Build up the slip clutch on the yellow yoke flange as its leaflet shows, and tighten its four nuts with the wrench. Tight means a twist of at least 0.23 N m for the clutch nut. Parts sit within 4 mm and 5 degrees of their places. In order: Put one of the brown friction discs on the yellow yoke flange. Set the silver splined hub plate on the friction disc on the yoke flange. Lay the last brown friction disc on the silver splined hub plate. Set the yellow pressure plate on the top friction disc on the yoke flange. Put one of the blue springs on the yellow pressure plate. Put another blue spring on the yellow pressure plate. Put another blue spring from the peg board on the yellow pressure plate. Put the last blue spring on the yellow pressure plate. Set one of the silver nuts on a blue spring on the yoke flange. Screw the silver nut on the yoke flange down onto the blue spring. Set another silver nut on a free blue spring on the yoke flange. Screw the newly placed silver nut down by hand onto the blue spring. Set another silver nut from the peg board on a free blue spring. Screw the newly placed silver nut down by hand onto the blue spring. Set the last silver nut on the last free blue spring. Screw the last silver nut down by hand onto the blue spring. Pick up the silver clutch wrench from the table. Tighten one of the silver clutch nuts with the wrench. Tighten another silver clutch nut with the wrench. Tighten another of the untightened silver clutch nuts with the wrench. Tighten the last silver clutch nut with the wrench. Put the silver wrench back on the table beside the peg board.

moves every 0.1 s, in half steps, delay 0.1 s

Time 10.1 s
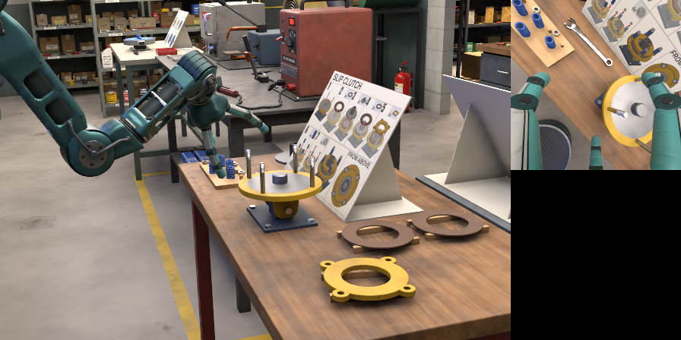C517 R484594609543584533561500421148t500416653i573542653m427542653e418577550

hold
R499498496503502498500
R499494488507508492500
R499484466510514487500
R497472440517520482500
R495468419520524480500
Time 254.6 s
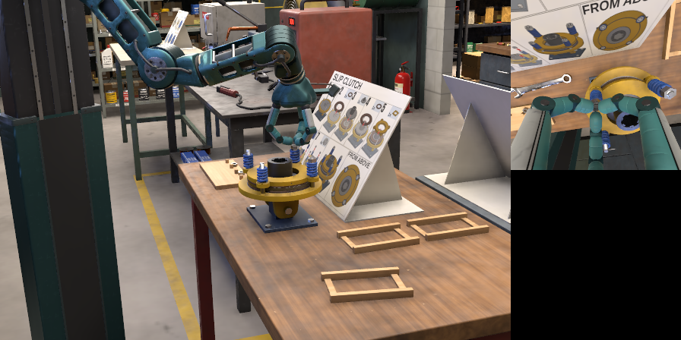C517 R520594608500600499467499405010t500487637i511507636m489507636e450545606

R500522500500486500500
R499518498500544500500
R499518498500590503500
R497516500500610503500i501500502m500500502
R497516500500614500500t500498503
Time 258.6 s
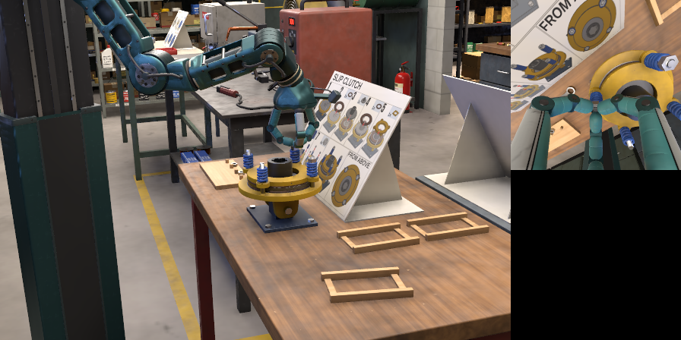C517 R520595607500600500416500446008t500486636i510506635m490506634e443550610

R498492501500518500500t500502500
R500492500499458498500m498501503
R500496500499414498500
R499496498500394500500i500500499m500500499
R499498498502390499500t500499500
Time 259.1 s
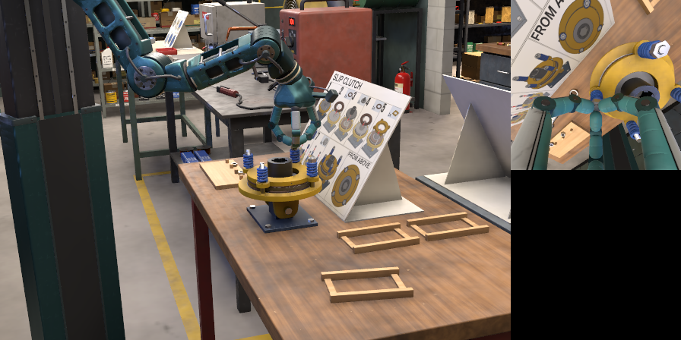C517 R520594608499600499418499443009t500488637i512507638m489507638e442551610

R503498498502388499500m500500498
R504502499500396500500m500500499
R503512500500436500500
R501522502501486502500
R497520500501544502500
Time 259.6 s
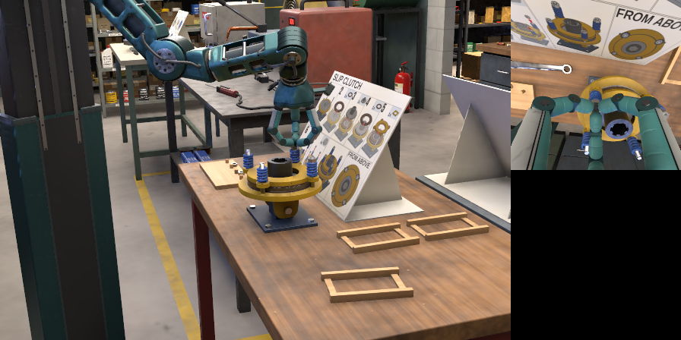C517 R520594608501600500494500400009t500488636i511506636m489506636e455541605

R497518500500588500500
R497518500500608503500
R498516501500614503500m499501502
R498516501500616500500t500498503m499501503
R498514501500606500500i502501503
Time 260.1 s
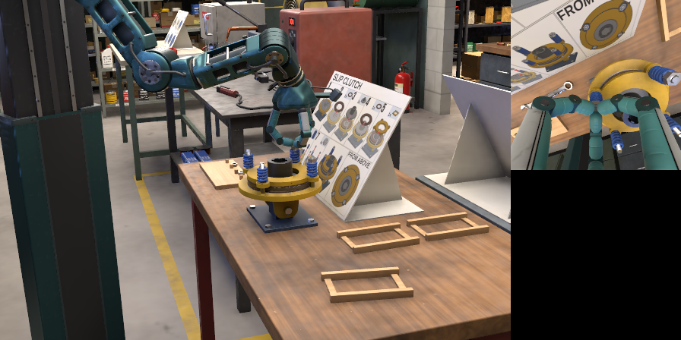C517 R520595608500600500429499429007t500488635i510506635m490506635e445549608

R498504501500568500500m498501503
R498494501t500497503m498501503
R501494502t500497503m498501503
R503494500t500499502m499500501
Rt500501500i500500499m500500499
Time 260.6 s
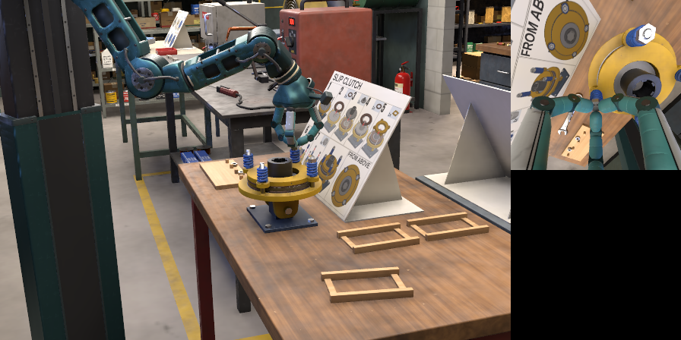C517 R520594608499600500404499472010t500486637i512507638m488507638e440552612

Rt500502498
Rt500501498i499500499
hold
hold
R500500500500454500500
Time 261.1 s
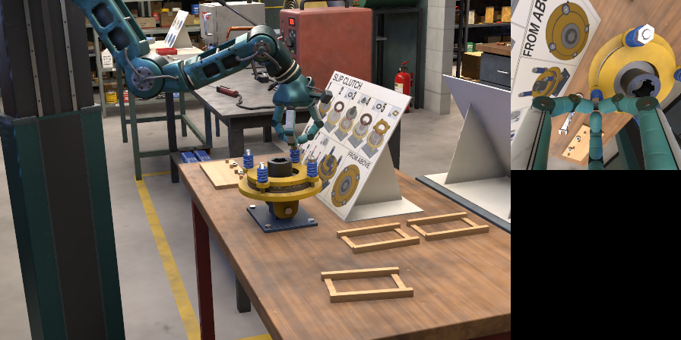C517 R520593608500600500404500473010t500487637i511507637m489507637e440552612

R499500498500408500500
R500500497502390499500
R502500499503390500500
R503500500501388502500
R501502502500396500500
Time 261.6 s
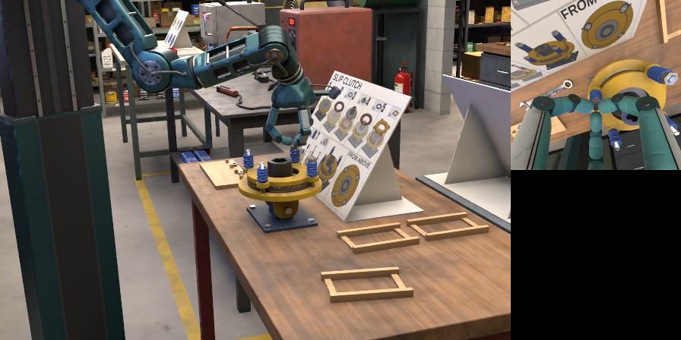C517 R520594607500600500448500415009t500487637i511506637m489507637e447547607

R500512500502436499500
R500520500501484502500
R499518498501544502500
R499518498498590501500
R497518500498610501500t500499502
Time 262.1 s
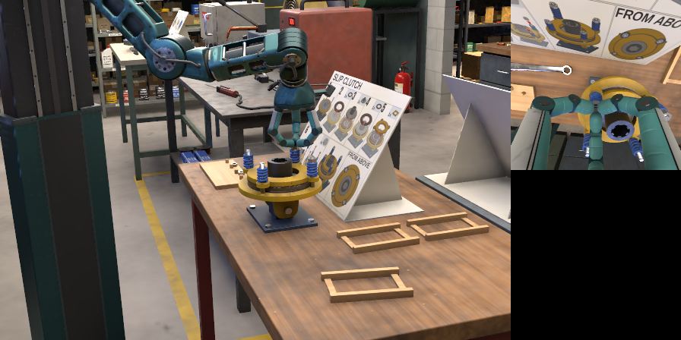C517 R520595608501600500482500402008t500488635i510506635m489506635e453542605

R498516501501614502500
R498516501501614502500i502501503m499501503
R498514501500606500500t500498503
R498502501499568498500
R498492501500518500500t500497504m498501504
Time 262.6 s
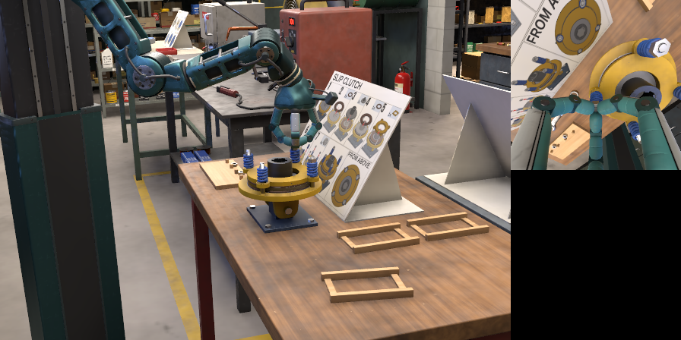C517 R520595607500600500407500462007t500488635i510506635m490506635e441551611

R501492502500460500500i502501502
R502496499500414500500t500499501m499500500
R502498499502392499500t500501499i500500499
R502498499502388499500t500501498m501500498
R502498499500388500500
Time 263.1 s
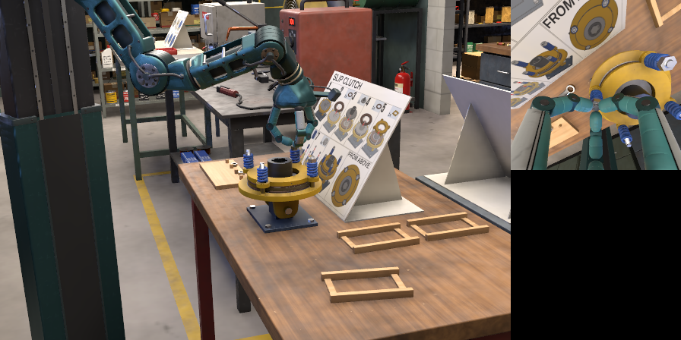C517 R520594608499600500432499427011t500486638i512507638m488507638e445549608

R502500499500396500500t500501499
R503512500502436499500
R500522500500486500500
R499520498500544500500
R497518500501590502500i500500501
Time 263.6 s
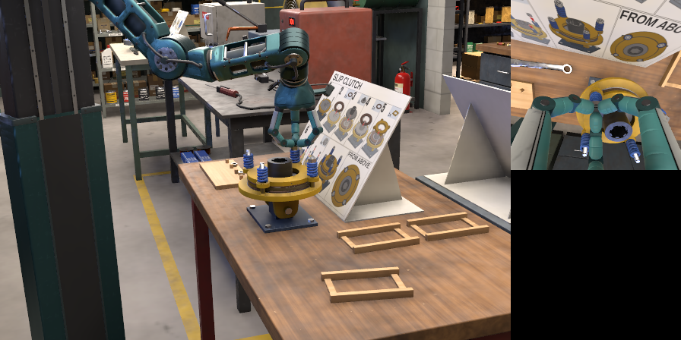C517 R521595608501600500494500400008t500488635i511506636m489506635e455541605

R497516500501610502500t500498502
R500516500500614503500t500498503m499501503
R500516500501614502500i502501503
R498514501500606500500t500497503m498501503
R498504501499568498500t500497504m498501504
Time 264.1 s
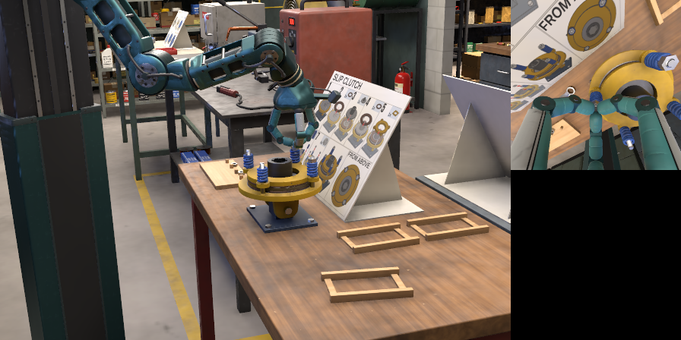C517 R520595607500600500416500446006t500489635i510506635m490506635e443550609

R501494502
R501492502500506500500t500497503i502501503m498501503
Ri501500500
Rt500500499i500500499m500500499
R500498500t500501498m501500498
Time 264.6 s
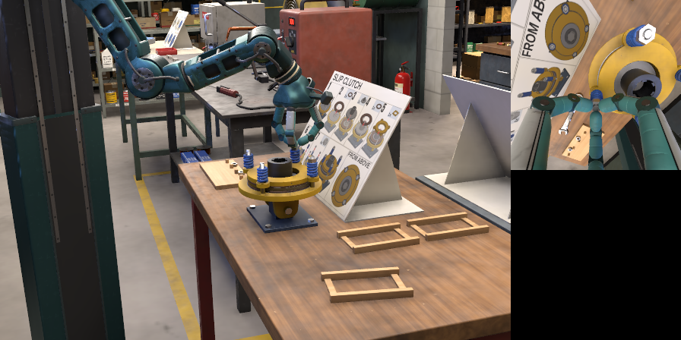C517 R520594608499600500404500473011t500485638i512507638m488507639e440552612

R500498500t500502498i499500499
hold
hold
hold
R499500498500456500500
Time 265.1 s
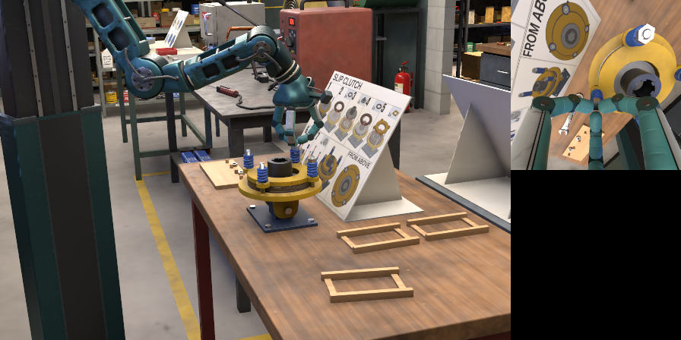C517 R520594608500600500404500473009t500487636i511507637m489506637e440552612

R499500498500412500500
R502498499500394500500
R502500499500392500500
R502500499502394499500
R501502502503402500500
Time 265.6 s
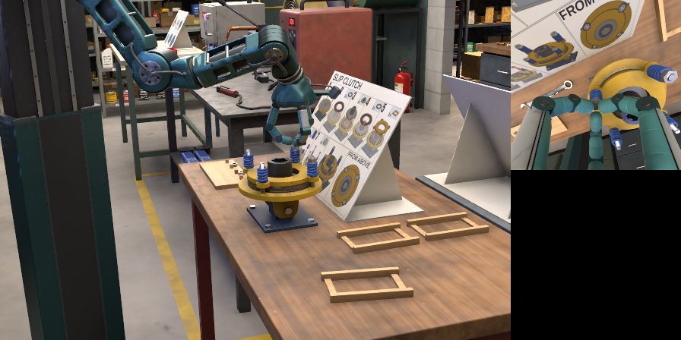C517 R520594607500600499446499416009t500487636i511507637m489506637e447547607

R501512502501438502500
R500522500500484500500
R499518498500534500500
R499518498500572503500
R499516498500590503500t500498502
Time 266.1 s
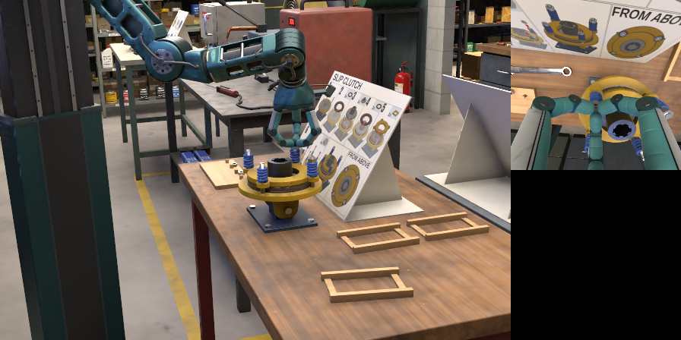C517 R520595608501600500480500402007t500488635i510506635m490506635e453543605

R500514500500588500500t500498503i502501503m498501503
R500504500500556500500
R498494501500522500500t500497503
R501492502t500497503m498501503
Rm500500501
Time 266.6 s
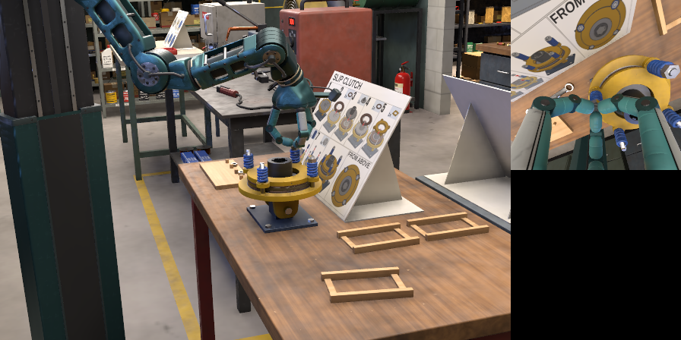C517 R520594608500600500431500428009t500487637i511506637m489506637e445549608

R500496500t500501499i500500499m500500499
hold
hold
hold
hold
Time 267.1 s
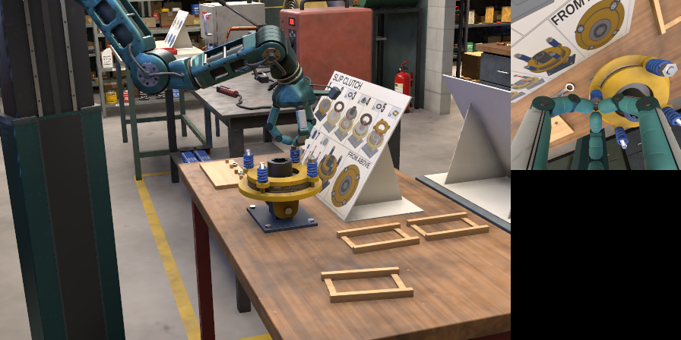C517 R520594608500600500430500428010t500487637i511507636m488507637e444549608

R500494500t500494500i505503500m495503500
R498486501500500497500t500490500i509505500m491505500
R493476508499496486500
R488470517498492471500m495503500
R476480535498490457500
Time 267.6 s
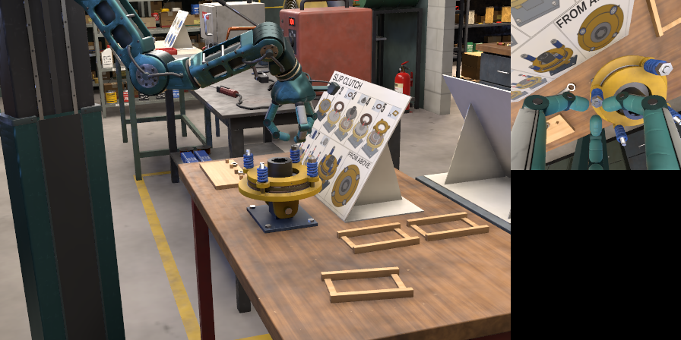C517 R520591608505600500431503428026t500479637i518510636m482511636e442551609

R468492551499488448500
R461504564499486446500
R458510571503484448500
R455518576507484452500
R452524583510484460500
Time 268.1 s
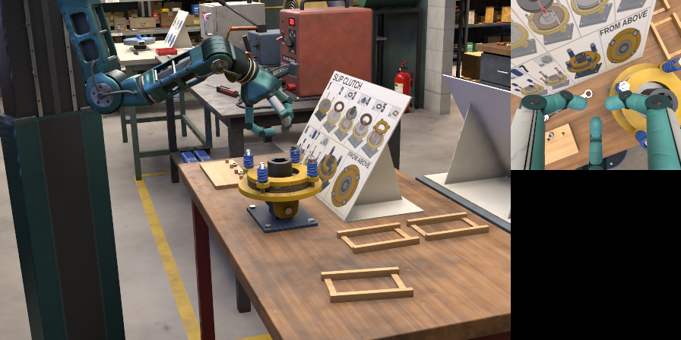C517 R513588623548588502448531420030t500477637i520512636m480512637e413561616

R451530589511482472500
R449534593511482482500
R451538594509480496500
R451540594508480507500
R454540592503480518500
